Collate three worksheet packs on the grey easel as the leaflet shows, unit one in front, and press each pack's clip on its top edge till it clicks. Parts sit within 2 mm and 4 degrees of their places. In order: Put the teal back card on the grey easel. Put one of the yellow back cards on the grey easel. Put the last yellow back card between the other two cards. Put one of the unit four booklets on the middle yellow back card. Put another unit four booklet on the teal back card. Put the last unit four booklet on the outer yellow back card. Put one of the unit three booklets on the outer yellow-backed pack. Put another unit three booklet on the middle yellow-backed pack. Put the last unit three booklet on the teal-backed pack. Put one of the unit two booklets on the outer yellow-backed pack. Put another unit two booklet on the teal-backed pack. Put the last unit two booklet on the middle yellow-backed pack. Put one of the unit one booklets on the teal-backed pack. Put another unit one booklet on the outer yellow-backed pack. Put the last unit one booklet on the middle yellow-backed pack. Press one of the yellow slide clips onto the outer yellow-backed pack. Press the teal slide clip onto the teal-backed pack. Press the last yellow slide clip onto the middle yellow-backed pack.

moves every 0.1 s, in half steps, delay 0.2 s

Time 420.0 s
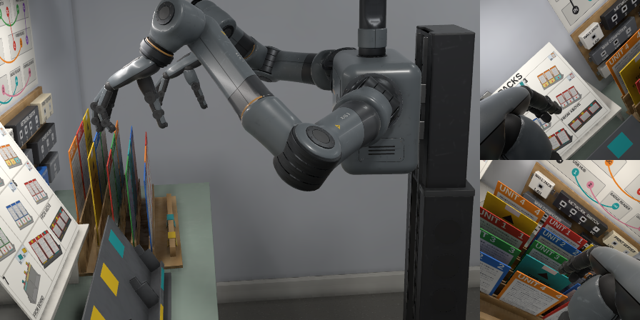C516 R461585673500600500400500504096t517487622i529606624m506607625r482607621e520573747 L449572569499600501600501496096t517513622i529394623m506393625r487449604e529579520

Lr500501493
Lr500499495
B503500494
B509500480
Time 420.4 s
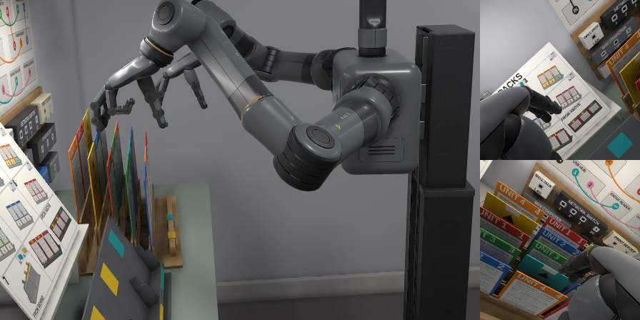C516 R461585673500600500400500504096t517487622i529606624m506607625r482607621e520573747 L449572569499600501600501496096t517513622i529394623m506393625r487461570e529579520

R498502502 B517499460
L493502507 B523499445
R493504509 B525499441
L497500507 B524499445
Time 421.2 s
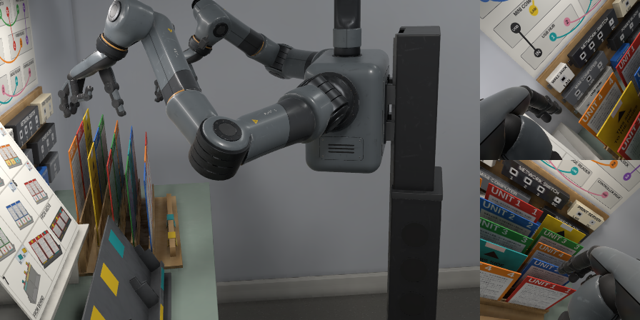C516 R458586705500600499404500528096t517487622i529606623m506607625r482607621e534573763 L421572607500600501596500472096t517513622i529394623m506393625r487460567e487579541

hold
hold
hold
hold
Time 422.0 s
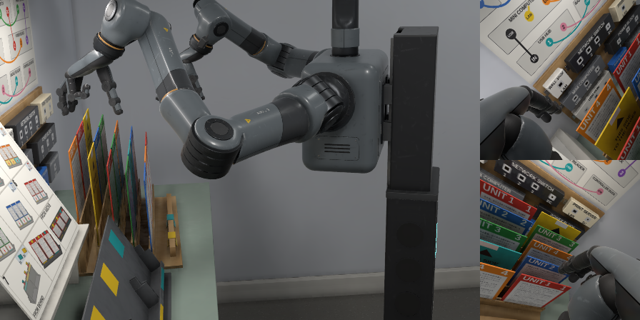C516 R458585704500600500404500528096t517487622i529606624m506607625r482607621e533573763 L421572606500600501596501472096t517513622i529394623m506393625r487460567e488579540

hold
hold
Re502494502 Le504496497
Re507490503 L502502500e507492495
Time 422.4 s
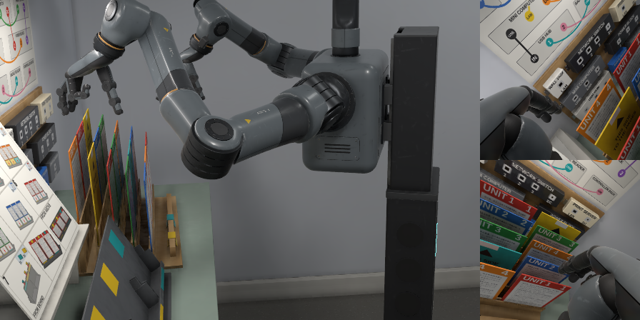C516 R458585704500600500404500528096t517487622i529606624m506607625r482607621e533573763 L421572606500600501596501472096t517513622i529394623m506393625r487460567e488579540

R502502500e507488503 Le509488495
Re509486503 Le509486493
Re509482503 Le511484492
Re509480503 Le511482492
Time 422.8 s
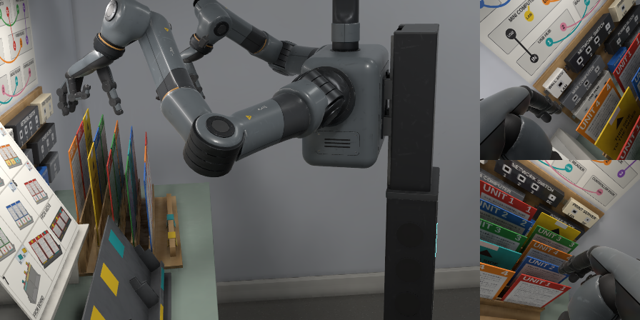C516 R459586704500600500404500528096t517487622i529606623m506607625r482607621e534571763 L422572606500600501596501472096t517513622i529394623m506393625r487460567e490576539

Re509480503 Le511482492
Re509482503 Le511486494
Re510478502 Le513482494
Re510474502 Le515476492
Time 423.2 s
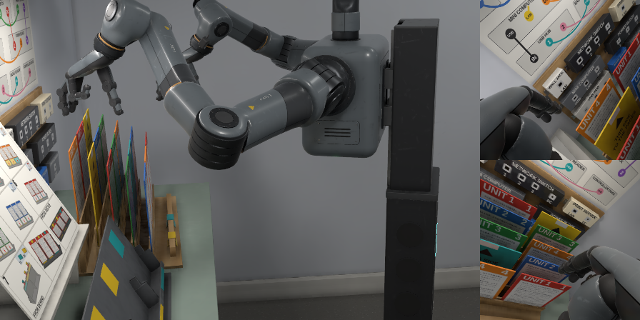C516 R458586704500600500404500528096t517487622i529606623m506607625r482607621e536566764 L421572606500600501596501472096t517513622i529394623m506393625r487460567e492573537

Re510476502 Le515476492
Re510476502 Le513478494
Re510476502 Le513478494
Re508476501 Le513478494
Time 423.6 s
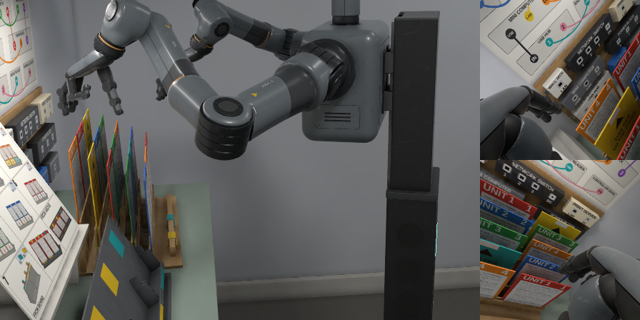C516 R458586705500600500404500528096t517487622i529606623m506607625r482607621e538562764 L421572606500600501596501472096t517513622i529394623m506393625r487460567e494569536

R502500500e508476501 L502500500e514478496
Re508474501 Le514476496
Re508478501 Le512478496
R500498500e504484499 Le508484497
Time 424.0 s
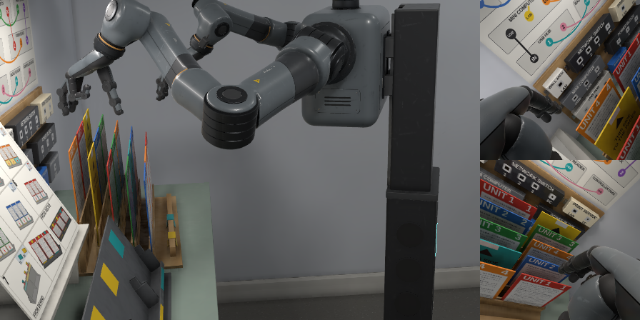C516 R458586704500600500404500528096t517487622i529606623m506607625r482607621e540555765 L421572606500600501596501473096t517513622i529394623m506393625r487460567e498562535

Re502490500 Le506490499
L500498500
hold
hold
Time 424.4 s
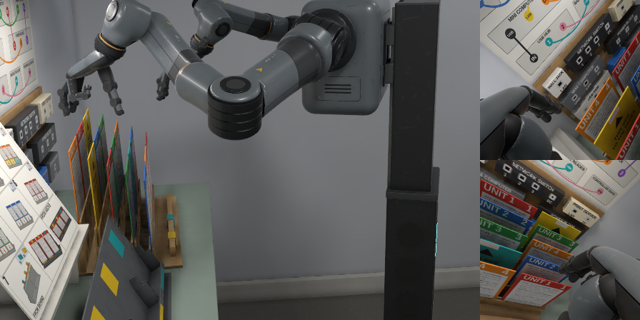C516 R458585704500600500404500528096t517487622i529606623m506607625r482607621e541553765 L421572606500600501596501473096t517513622i529394623m506393625r487460567e499560534

hold
hold
R500492500 L501500504t500498501i500501501m500502500
R500484502 L501502508t500493502i499507501m500507500
R497474509 L504504514500498502500t500489502i499511501m500512500
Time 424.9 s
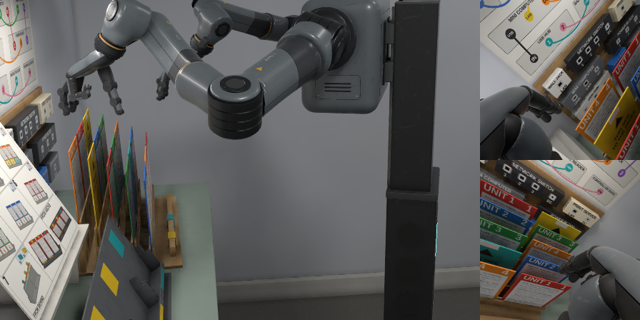C516 R458585704500600500404500528096t517487622i529606623m506607625r482607621e541553765 L422572606500600501596501473096t517513622i529394624m506393625r487460567e499560535

R493468517500502500500 L505506519500496502500t500490501i499514501m500512500
R487474536500506500500 L507510529501496504500t500488500i499512500m500512500
R480488554500508500500 L507514535501494504500t500490500i499511500m500512500
R473498571500512500500 L511516543501492504500t500490500i499511500m500512500
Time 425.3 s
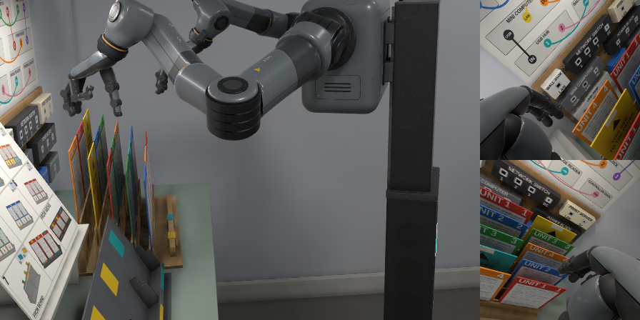C516 R458580706500600500404500529096t517487622i529606623m506607625r482607621e541551765 L422573609499600501597501474081t517503624i528406625m506404625r487460567e498560535

R466502584500514500500 L512516549501490506500t500488500i499511500m500512500
R464504593500514500500 L512520553499490508500t500490500i499512500m500512500
R464506595500514500500 L513522555499490506500t500490500i499512500m500512500
R462504595500514500500 L513522557501490506500t500491500i499513500m500512500
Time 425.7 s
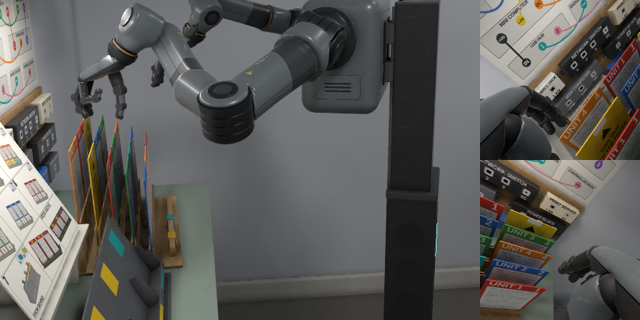C516 R452579721500600500407500537096t517487622i529606623m506607625r482607621e544548767 L424576618495600501598505480054t517490624i527420625m506419625r487460567e495563539

R462504597500516502500 L513520557501490508500t500490500i499506500m500511500e474516538
R462504597502516502500 L513522557501490508500t500489500i499506500m500505500e474514540
R462504595502516500500 L513522557501490506500t500498500
R462504595500516500500e483510493 L513522557499490506500t500492497i499508498m500505498r500500498
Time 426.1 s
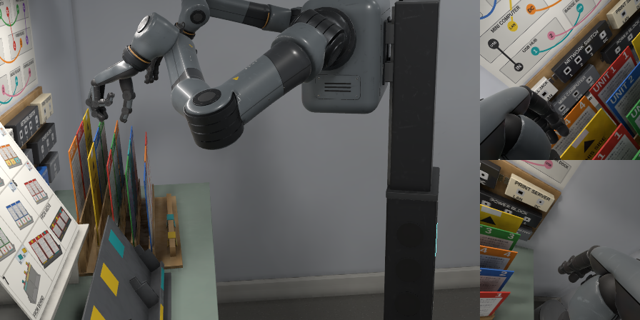C516 R442580745500600499412501548096t517487622i529606623m506607625r482607621e546547767 L427581632489599500599511489026t517477624i525434625m506435625r487460567e487568549

R464506593500514502500 L511522557499490506500t500497500i500501500m500502500r500500499
R467506586502514502500 L511522557501490508500t500494499i500503499m500502499
R470504578502512502500 L513520557501490508500t501485496i499506498m500506498r500500498
R474502567502510502500 L514520554501488506500t500500501i500499500m500500501r500500501
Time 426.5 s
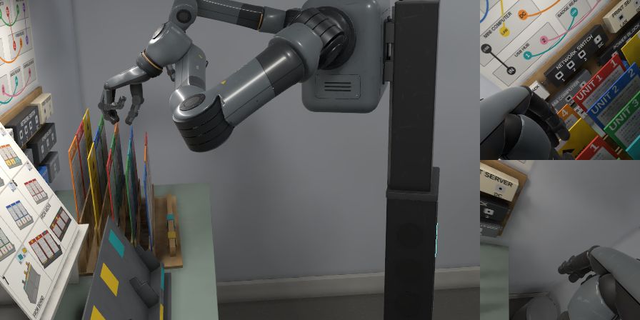C516 R434581766501600499418501558096t517487622i529606623m506607625r482607621e541548766 L429587644484599499599516497015t517470623i525439624m506438624r487460566e482573561

R478502554502508502500 L513522557501488506500t500496499i500501500m500502500r500500501
R482502543502508500500 L511524555501490506500t499507502i500495501m500496501e484508555
R485500533500506500500 L509524555501492506500i500497501
R491500522500504502500 L501524548501494506500
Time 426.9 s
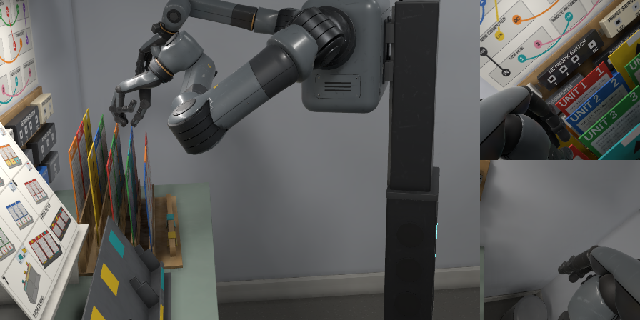C516 R429582780500600499423501564096t517487622i529606623m506607625r482607621e536547763 L432591657479598498598521506007t517464622i525441624m506440624r487460566e478576574

R494500513 L497526543501494506500
R499500506 L493526535
L490524530500498502500
L489522522
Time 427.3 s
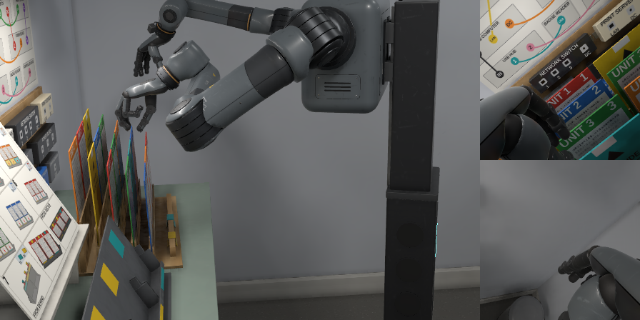C516 R427582784500600499424500566096t517487622i529606623m506607625r482607621e534547763 L432597668476597497596525511014t516468623i525438625m506438624r487460566e477578584

L488518516500498500500
L490516512
L491512509
L495508507
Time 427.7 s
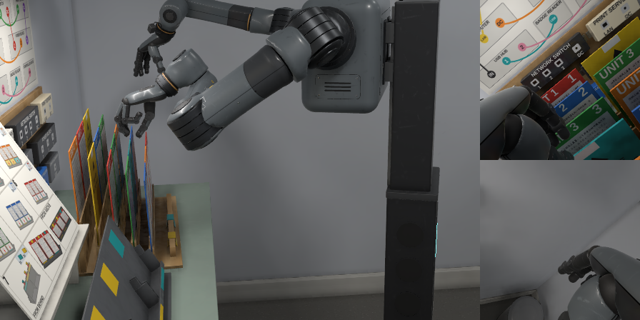C516 R427582784500600499424500565096t517487622i529606623m506607625r482607621e534547763 L429601672476597496596525512014t516468623i525438625m506438624r487460566e477579588

L496504503
L498502500
hold
hold
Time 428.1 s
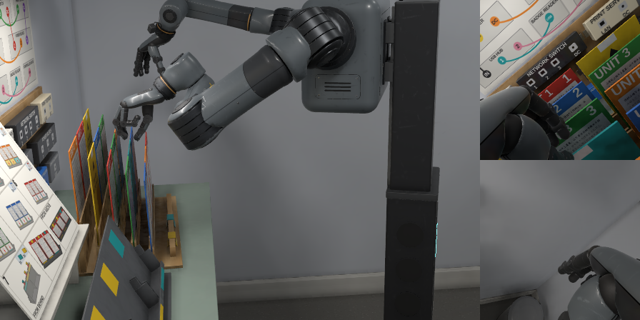C516 R427582784500600500424500565096t517487622i529606623m506607625r482607621e534547763 L428603674476597496596525513014t516468623i525438625m506438624r487460566e477579589

hold
L502508500
L502518500
L502532502502500500500e504506497
L502540502e506508497
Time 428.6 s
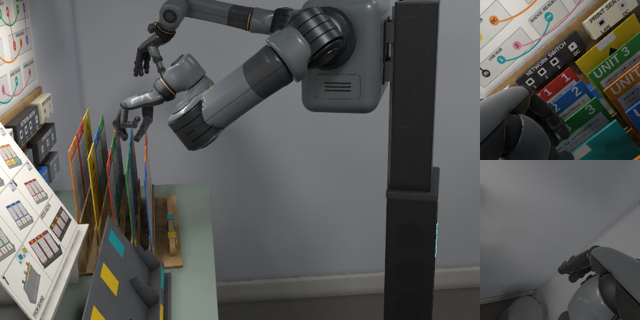C516 R427582784500600500424500565096t517487622i529606623m506607625r482607621e534547763 L428605674475597496596525513014t516468623i525438625m506438624r487460566e478579589

L500532500e506508497
L500522500e504506499
L502510500
hold
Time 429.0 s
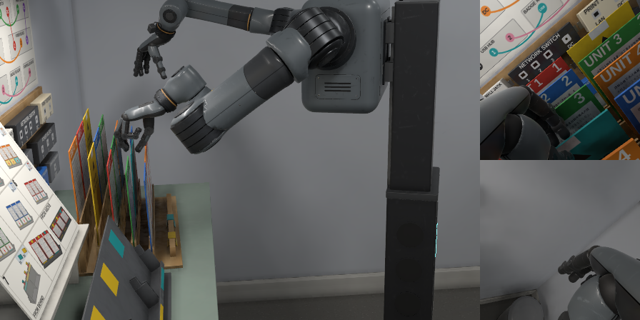C516 R427582784500600500424500565096t517487622i529606623m506607625r482607621e534547763 L428612674476597497596525513014t516468623i525438625m506438624r487460566e479581589

hold
hold
hold
Lt500498501i500503500m500501501
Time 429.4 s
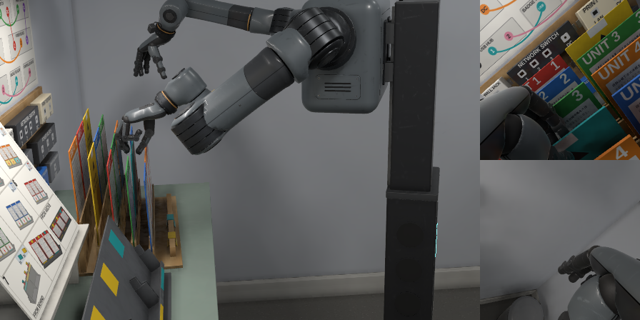C516 R427582784500600499424500565096t517487622i529606623m506607625r482607621e534547763 L428613674476597497596525513014t516468623i525438625m506438624r487460566e479581588

L500500500t500496501i499506500m500504501
Lt500495500
Lt500493500i499506500m500506500
Lt500494499i499506499m500506499
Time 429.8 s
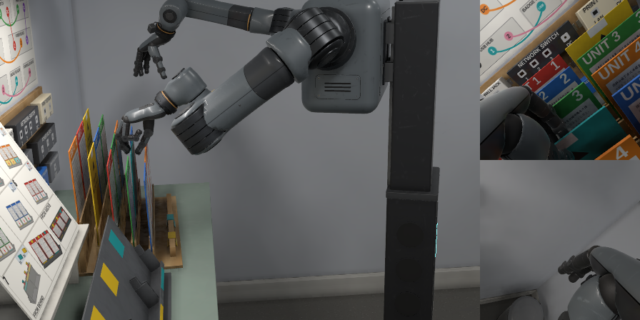C516 R427582784500600500424500565096t517487622i529606623m506607625r482607621e534547763 L428613674476597497596525513009t516466624i525442625m506440625r487460566e479581588

Lt500494500m500506500
Lt501494498m500503499
Lt503481492i499510496m500507495r500500498
Lt505469484i499517492m500513491r500500497
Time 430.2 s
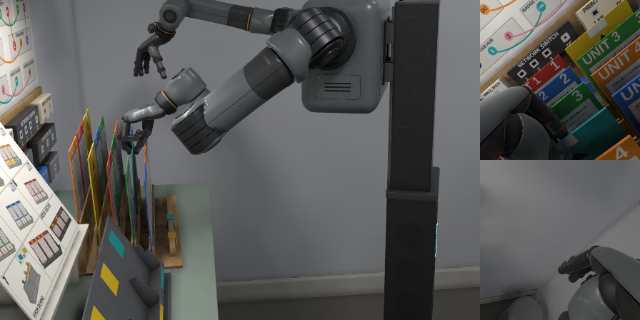C516 R427582784500600500424500565096t517487622i529606623m506607625r482607621e534547763 L428613674476597497596525513000t516462624i524445625m506445625r487460566e479581589

Lt505466482i498519491m500516491
Lr500500497
Li498519491r500500497
Lm500515491
L500492500r500500497
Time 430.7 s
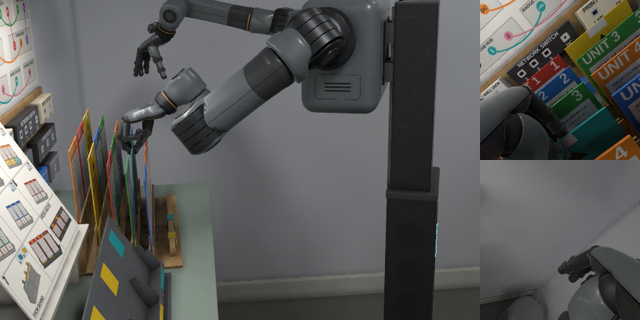C516 R427582784500600499424500565096t517487622i529606623m506607625r482607621e534547763 L428613674476597497596524513000t516459623i524446625m506446624r487460563e479581589

L500482500
L502464502500500498500
L504446501499500494500r500499498
L498428502501500492500
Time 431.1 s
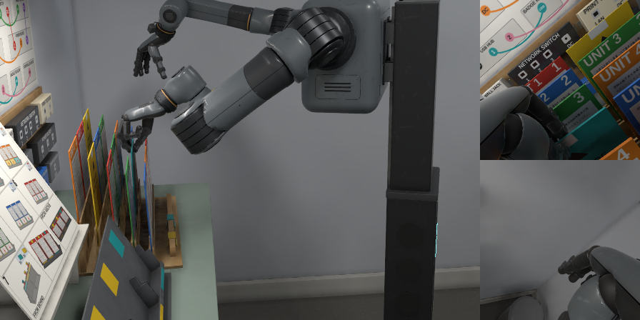C516 R427582784500600499424500565096t517487622i529606623m506607625r482607621e534547763 L428610674476597497596524513000t516459623i524446625m506446624r487460559e478581589

L494412501501502492500e479466511
L488400498501506492500r500499499e475458508
L481394495501510492500e475456506
L481394493499516492500e476454504
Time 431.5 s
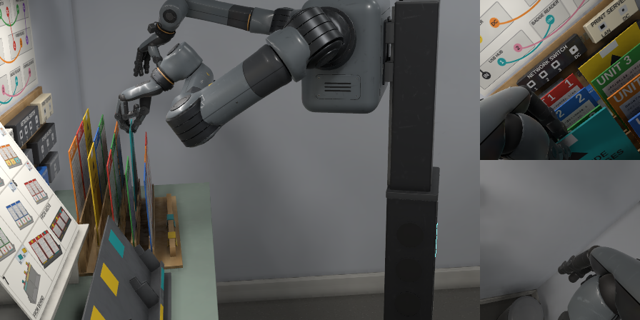C516 R427582784500600499424500565096t517487622i529606623m506607625r482607621e534547763 L428596674481598498597519512000t516459623i524446625m506446624r487459558e476576591

L483392493498520490500e478452501
L484396488500524490500e479454497
L486402486500528488500e483456493
L493428481500526486500
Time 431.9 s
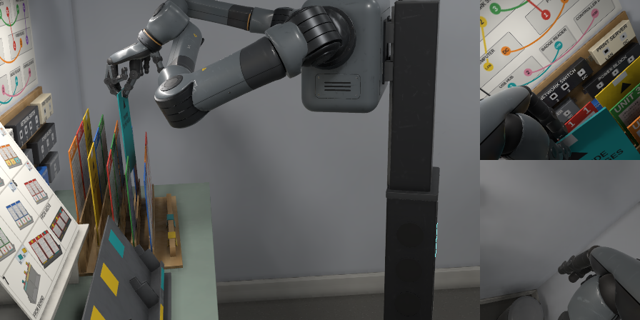C516 R427582784500600499424500565096t517487622i529606623m506607625r482607621e534547763 L424570673488599500599512498000t516459623i524446625m506446624r487458557e469564591

L498456474498520484500
L506486459497514480500e497480466
L511508442497506478500e499476441
L514520421497498482500e508474410
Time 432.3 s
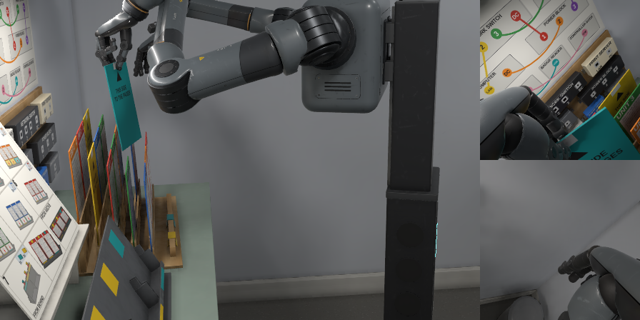C516 R427582784500600499424500565096t517487622i529606623m506607625r482607621e534547763 L424556668500600500598500480000t516459623i524446625m506446624r487458557e468558587

L515524403498492488500e519466390
L514520395499488494500e534458377
L513512391500486500500e545456384
L511506391500484502500e555474396
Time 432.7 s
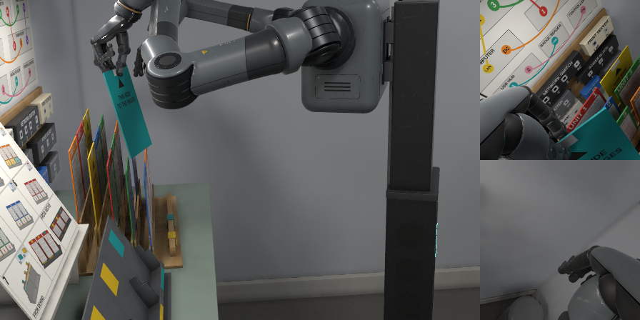C516 R427582784500600499424500565096t517487622i529606623m506607625r482607621e534547763 L427561650510599499598490482000t516459623i524446625m506446624r487458557e472550564

L510504393501484504500
L506506394501484504500
L504508392498482502500
L502516392500484498500
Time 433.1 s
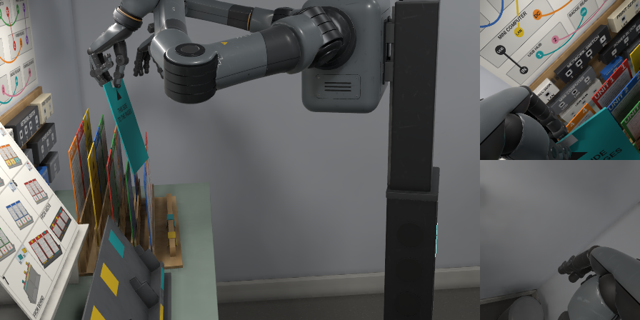C516 R427582784500600499424500565096t517487622i529606623m506607625r482607621e534547763 L429562626507600501600493494000t516459623i524446625m506446624r487458557e486546543

L500524395499486496500e576482442
L495538404500490488500t507468483i498520491r500499499e561496460
L490556412501492480500
L482574426502496475500
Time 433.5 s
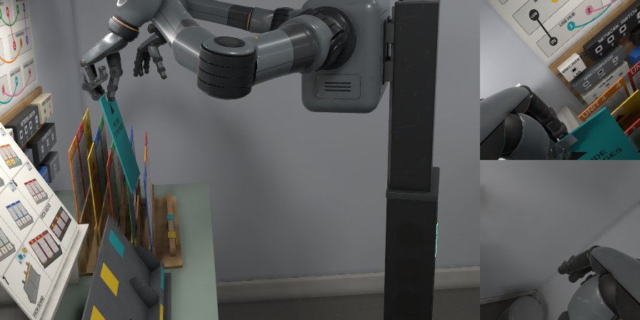C516 R427582784500600499424500565096t517487622i529606623m506607625r482607621e534547763 L429567602509600502599491505000t516459623i524446625m506446624r487458557e502543530

L476586439502500475500
L474586451501500482500
L476578463500500488500
L480564473501502494500
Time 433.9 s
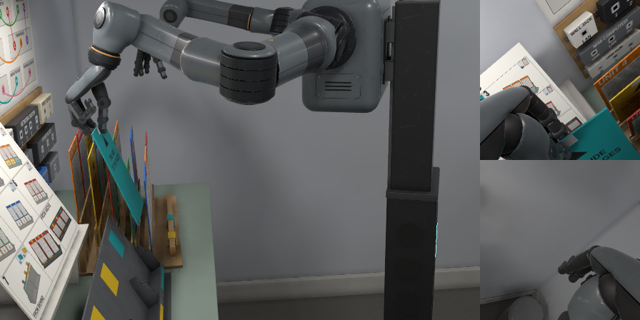C516 R427582784500600499424500565096t517487622i529606623m506607625r482607621e534547763 L426581588525597504597475507000t516460623i524447625m506446624r486457556e505545528

L482548478500502498500
L490534485
L493520493
hold
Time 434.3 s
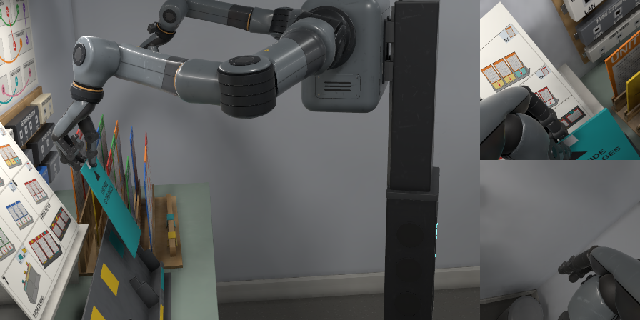C516 R427582784500600500424500565096t517487622i529606623m506607625r482607621e534547763 L421596582531595504595468505000t516460623i524447625m506446624r486457556e505551529

L500502500
hold
hold
hold
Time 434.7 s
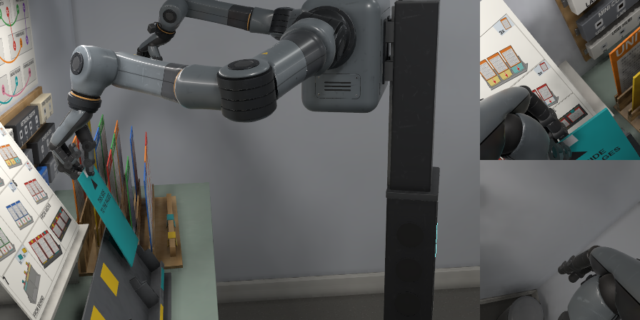C516 R427582784500600500424500565096t517487622i529606623m506607625r482607621e534547763 L420599581531595504595469506000t516460623i524447625m506446624r486457556e505552529

hold
L496508499502498498500
L494520499501496496500i498520490m500514493
L494538499501494496500
L496554499504494497500
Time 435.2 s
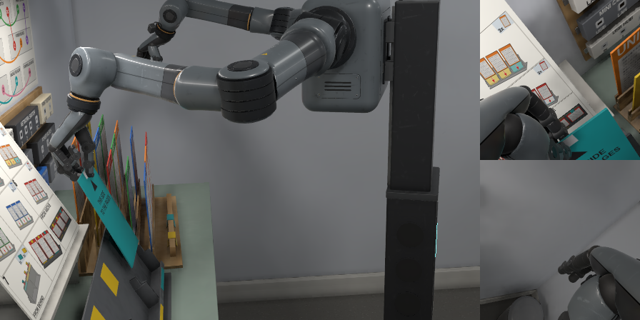C516 R427582784500600500424500565096t517487622i529606623m506607625r482607621e534547763 L420601581533594505594467507000t516460623i524447625m506446624r486457556e504553530

L508562501
L520562501
L525554502500500500500
L521544503
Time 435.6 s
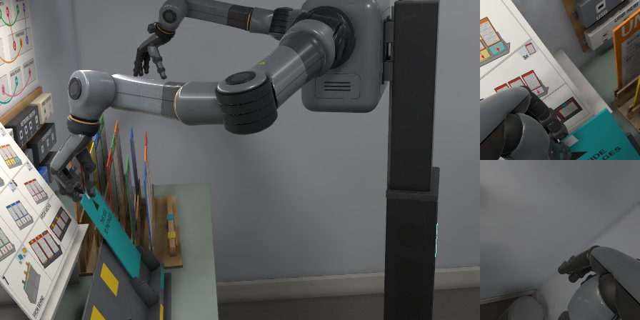C516 R427582784500600500424500565096t517487622i529606623m506607625r482607621e534547763 L421614581534594508594466509000t516460623i524447625m506447624r486457556e506558530

L512530502
L508518501
hold
hold
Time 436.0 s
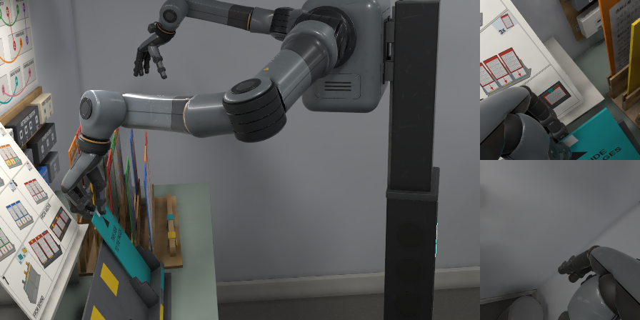C516 R427582784500600499424500565096t517487622i529606623m506607625r482607621e534547763 L424621581534594508593466509000t516460623i524447625m506447624r486457556e508561530

L500500500
hold
Lt505474488i499515493m500510494
Lt501491497i500505498m500504498
Lt500501500i500499500m500499500
Lt500501500i500499500m500499500
Lt500501500i500498500m500498500
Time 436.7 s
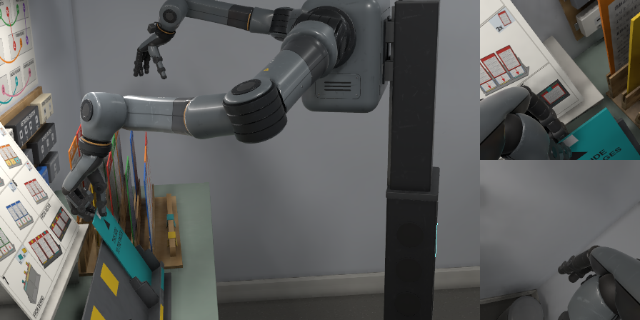C516 R427582784500600500424500565096t517487622i529606623m506607625r482607621e534547763 L424621581534594508593466509000t516461624i524446625m506446624r486457556e508561530

Lt500502500i500498500m500498500
Lt500505500i501494500m500495500r500501502
Lt500507500i501493500m500494500r500501505
Lt501505500i500495500m500495500r500501505
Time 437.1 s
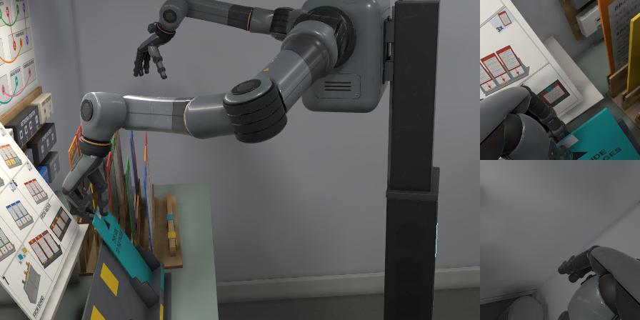C516 R427582784500600500424500565096t517487622i529606623m506607625r482607621e534547763 L424621581534594508593466509004t516463624i524443625m506443624r486457556e508561530

Lr500501505
L500498500r500501505
L498494500r500501505
L494488499
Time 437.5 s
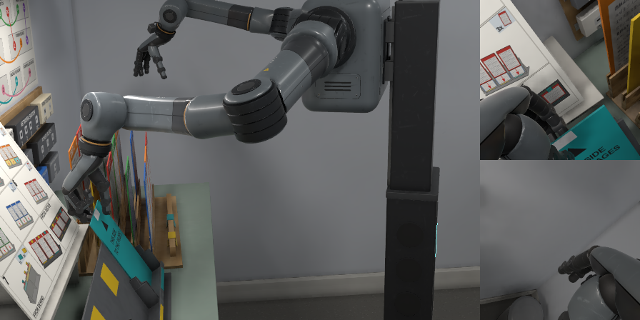C516 R427582784500600500424500565096t517487622i529606623m506607625r482607621e534547763 L424621581534594508593466509015t517469624i525437625m506438624r487459562e508561530

L490480498
L486472498
L478462499
L474454500
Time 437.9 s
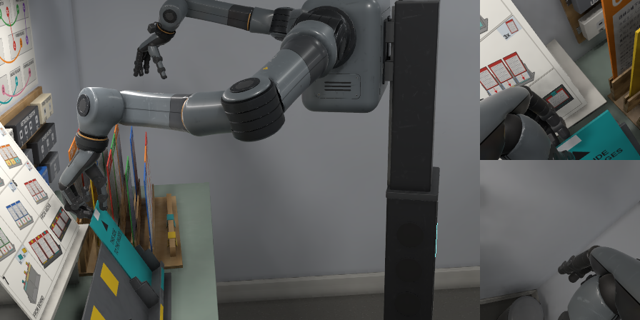C516 R427582784500600500424500565096t517487622i529606623m506607625r482607621e534547763 L422617581534594508594466509015t517469624i525437625m506438624r487459566e506560530

L477448510499500504500
L485448523498500510500
L495446543497500519500e494486499
L506448564496498525500
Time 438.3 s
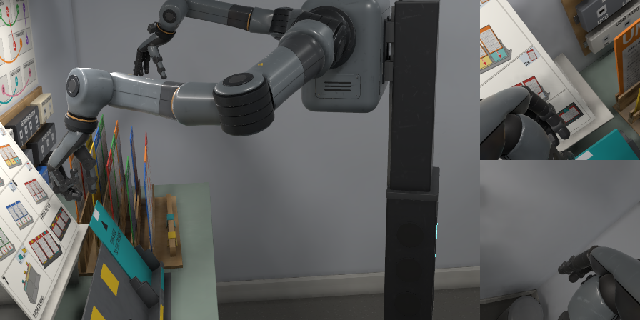C516 R427582784500600500424500565096t517487622i529606623m506607625r482607621e534547763 L417608582531595507594468509015t517469624i525437625m506438624r487459566e503558532

L510450579494498529500
L512456589493498531500
L510460592493498533500
L508466592495500533500
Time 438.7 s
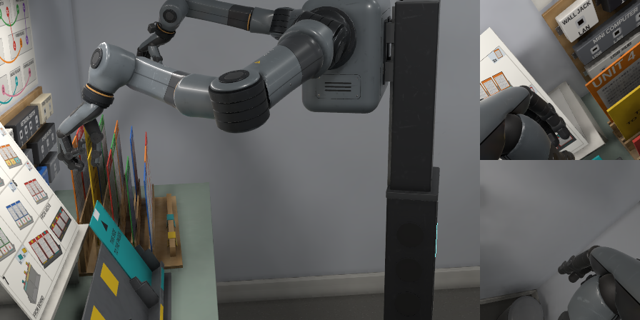C516 R427582784500600500424500565096t517487622i529606623m506607625r482607621e534547763 L418597597512599503599488511015t517469624i525437625m506438624r487459566e501557532

L507472586495500533500
L506478578494498529500e464522540
L499494571495498523500
L488510565497500519500
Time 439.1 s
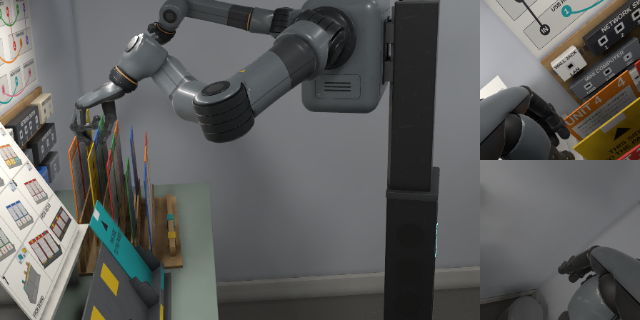C516 R427582784500600500424500566096t517487622i529606623m506607625r482607621e534547763 L419589618484599498598516513015t517469624i525437625m506438624r487459566e492564542

L481522549
L479526534501500504500
L485522519
L491514509500502502500
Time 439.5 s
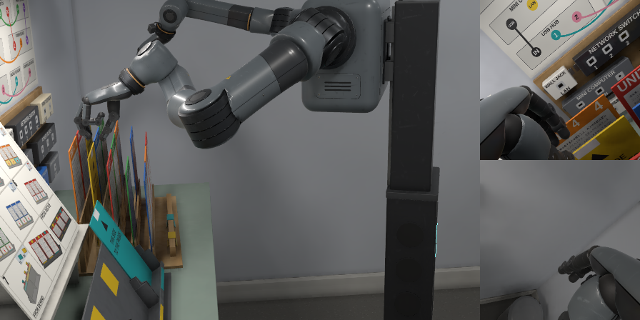C516 R427582784500600500424500566096t517487622i529606623m506607625r482607621e534547763 L415593629476597496596524514015t517469624i525437625m506438624r487459566e486569551

hold
hold
L500500500
hold
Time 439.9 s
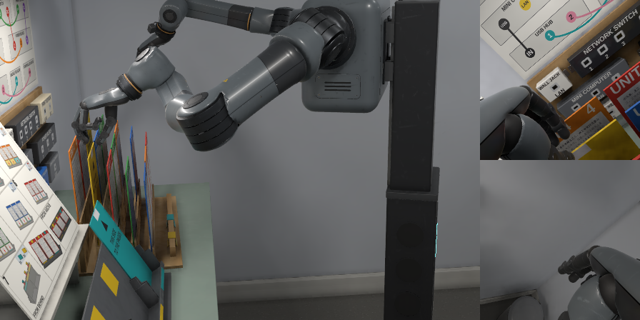C516 R427582784500600500424500565096t517487622i529606623m506607625r482607621e534547763 L414594630475597496596525513015t517469624i525437625m506438624r487459566e486570552

L500502500
L500508500
L498516498502500500500
L498530498
L500538500
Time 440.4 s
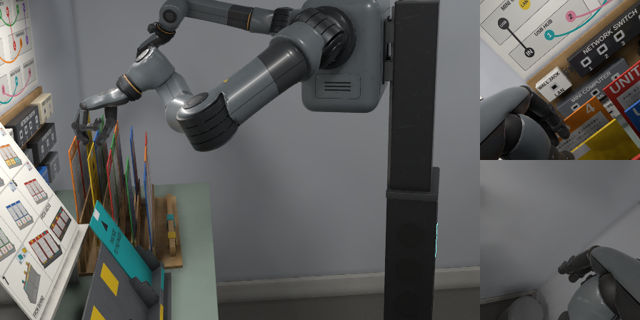C516 R427582784500600499424500565096t517487622i529606623m506607625r482607621e534547763 L413595630475597496596525513015t517469624i525437625m506438624r487459566e486570553

L500532500e504506499
L500522500e502502498
L500510500
hold
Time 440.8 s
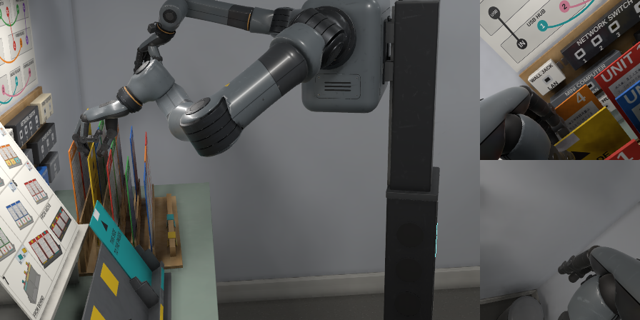C516 R427582784500600500424500565096t517487622i529606623m506607625r482607621e534547763 L413602630475597497596525513015t517469624i525437625m506438624r487459566e488572552

hold
Lt500497500i500504499m500503500
Lt500495500i499507499m500505500
hold
Lt500495500i500504500m500505500
